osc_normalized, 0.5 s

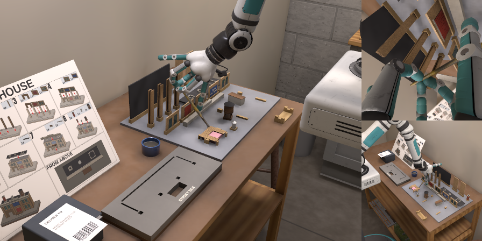R 628 -61 131, 65 26 -72, -19 97 18, 3, tips 0 -8 132, 100 -32 140, 6 8 133, -6 8 133, -100 -33 140. Base. Camera -16 952 690, 45 -74 -49, -84 -54 4

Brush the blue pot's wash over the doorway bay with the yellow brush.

[-0.010, 0.008, 0.017, 0.000, 0.000, 0.000, 1.00, 0.000, 0.000, 0.000, 0.000, 0.000, 0.000, 0.000, 0.000, 0.000, 0.000, 0.000, 0.000, 0.000, 0.000, 0.000, 0.000, 0.000, 0.000]
